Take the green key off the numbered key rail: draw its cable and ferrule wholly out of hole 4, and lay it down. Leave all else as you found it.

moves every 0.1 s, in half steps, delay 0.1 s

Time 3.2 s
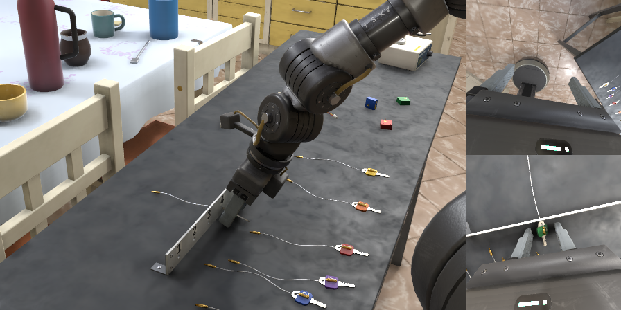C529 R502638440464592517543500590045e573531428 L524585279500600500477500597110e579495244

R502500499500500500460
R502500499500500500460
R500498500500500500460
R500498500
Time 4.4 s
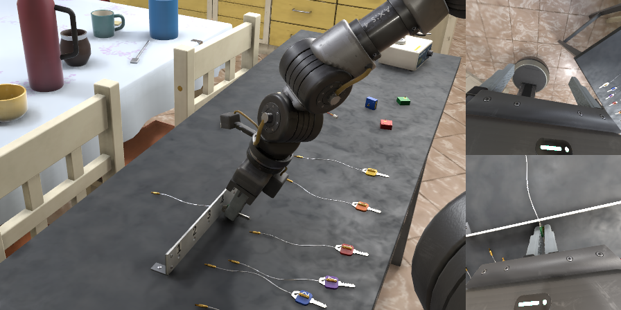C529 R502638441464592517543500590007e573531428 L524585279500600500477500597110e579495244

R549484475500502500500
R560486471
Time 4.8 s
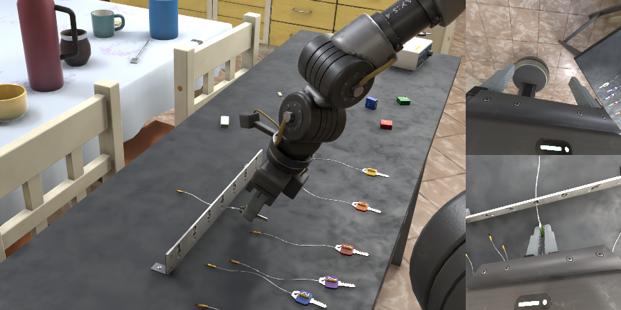C529 R511635436464592517543500590007e581530434 L524585279500600500477500597110e579495244

R571492465
R559494469
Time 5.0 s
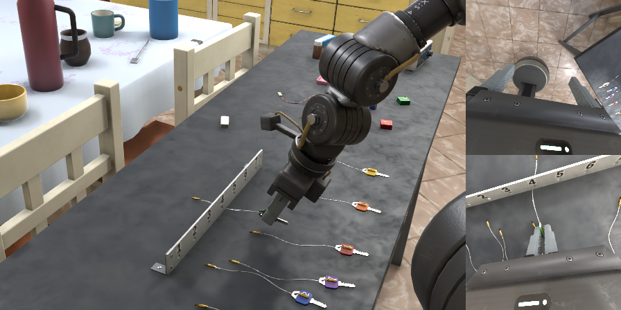C529 R519634432464592517543500590007e589531438 L524585279500600500477500597110e579495244

R549496475e534504514
R543496479e516478503
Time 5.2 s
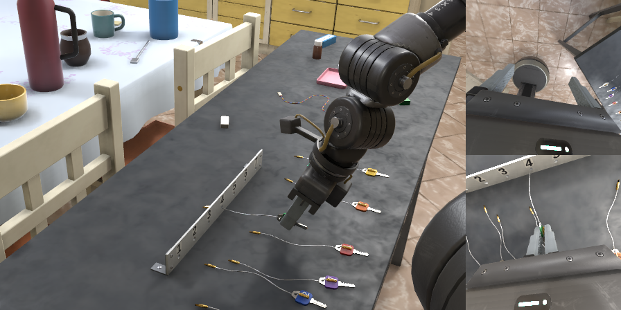C529 R525633428464592517543500590007e596535441 L524585279500600500477500597110e579495244

R544492481
R545490478
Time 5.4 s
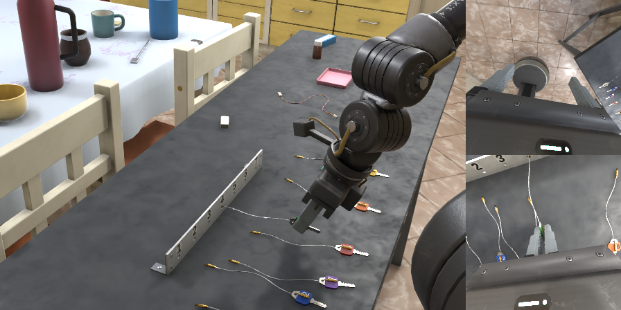C529 R530633426464592517543500590007e597532441 L524585279500600500477500597110e579495244

R540484482
R533482486
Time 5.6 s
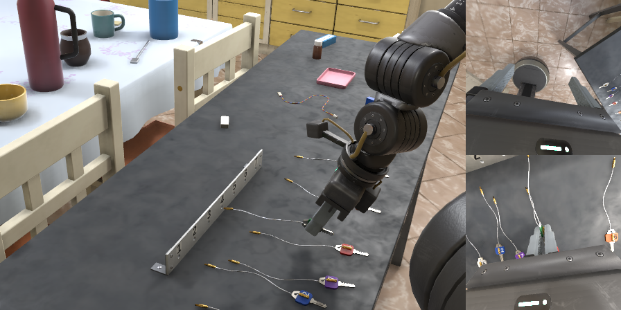C529 R535632424464592517543500590007e598528441 L524585279500600500477500597110e579495244

R518488492
R507496496
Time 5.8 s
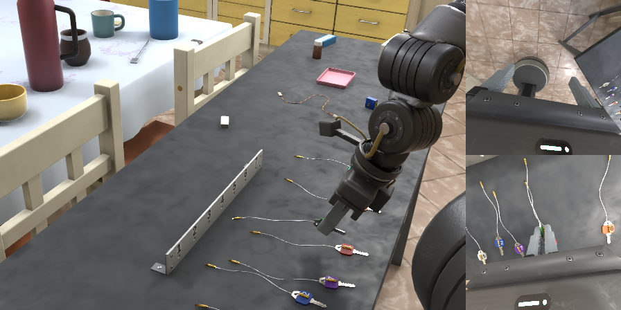C529 R538630422464592517543500590007e598523440 L524585279500600500477500597110e579495245

hold
R500500500
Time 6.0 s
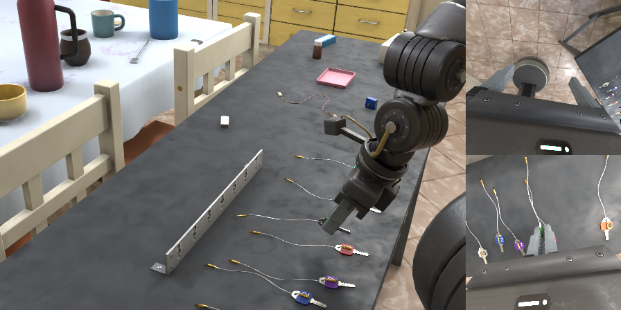C529 R539630422464592517543500590007e598522440 L524585279500600500477500597110e579495245

hold
hold
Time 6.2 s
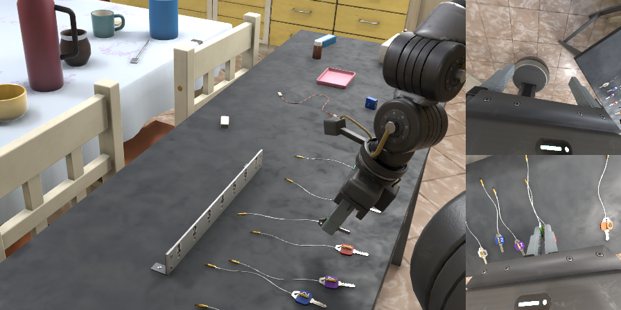C529 R539630422465592517543500590007e598522440 L524585279500600500477500597110e579495245

hold
R511500513509496497500
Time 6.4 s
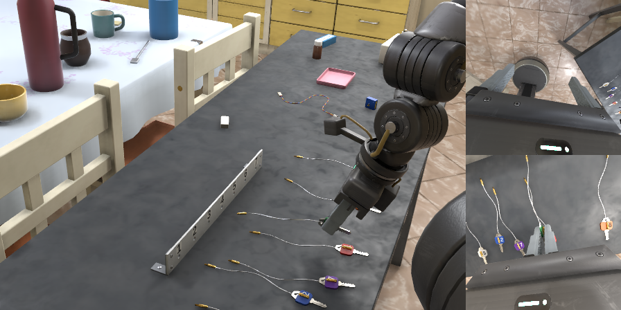C529 R539630422465592517543500590007e598522440 L524585279500600500477500597110e579495245

R520500527519490494500
R527500537522488490500
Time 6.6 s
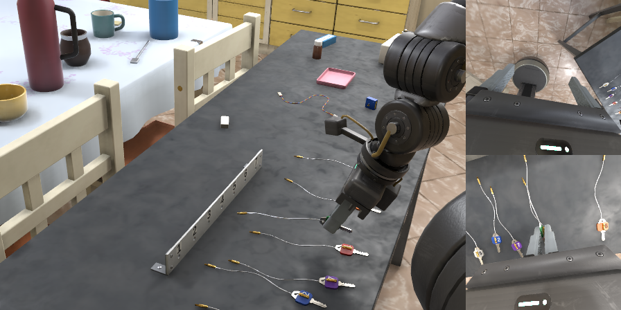C529 R541630424465592520541496591007e598522440 L524585279500600500477500597110e579495244

R531500540526488489500
R533500540526488491500
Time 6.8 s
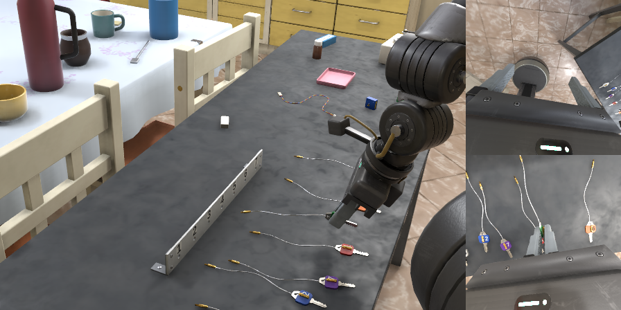C529 R544630428468591526537487592007e598521439 L524585279500600500477500597110e579495244

R529500536526488491500
R524500532528486490500
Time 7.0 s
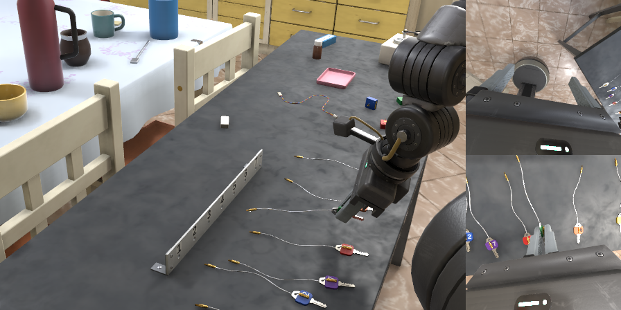C529 R547630432469589534532476592007e597520439 L524585279500600500477500597110e579495244

R517502526526486491500
R517510524523490492500
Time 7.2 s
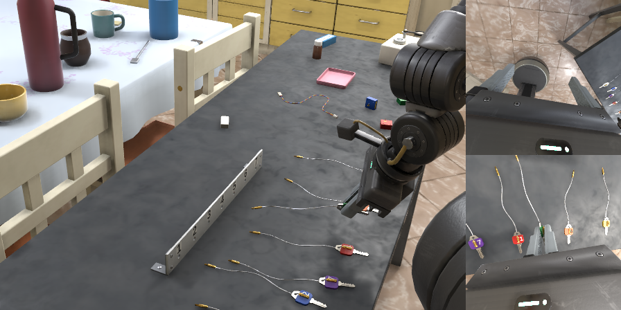C529 R549630435470586541526466590007e596521439 L524585279500600500477500597110e579495244

R519516523517492494500
R515524518513494495500e493532504
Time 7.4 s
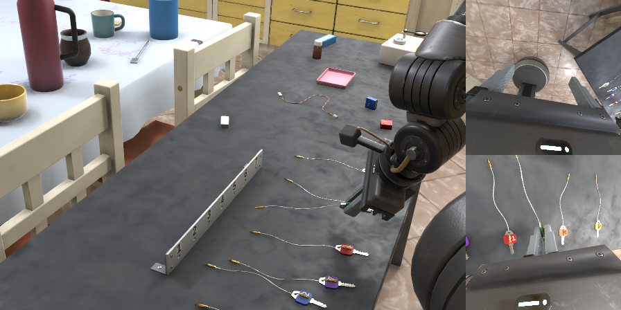C529 R551631438471584546522459588007e594523439 L524585279500600500477500597110e579495244

R508528510509496497500
R503522503506498498500
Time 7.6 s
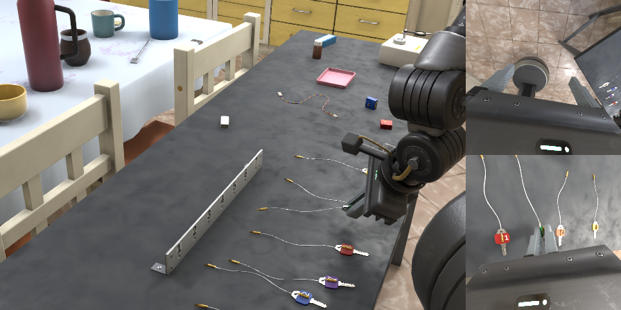C529 R552634439472582549519454587007e594526439 L524585279500600500477500597110e579495244

R501512502502498499511
R502504499
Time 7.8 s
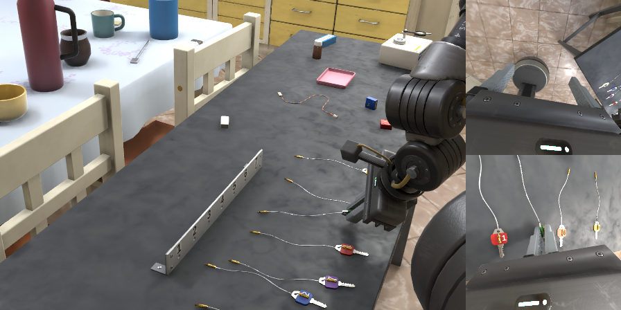C529 R552636440472582550518453586007e594531440 L524585279500600500477500597110e579495244

hold
hold
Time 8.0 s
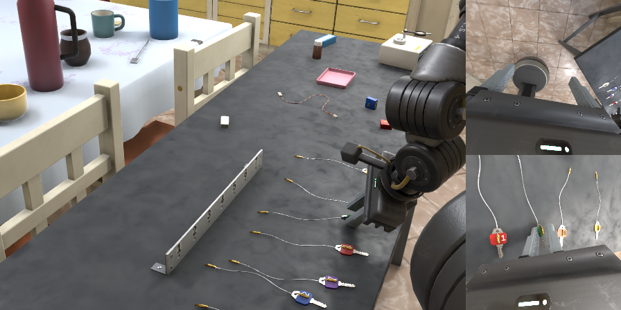C529 R553637440472582550518453586018e594531440 L524585279500600500477500597110e579495244

hold
hold
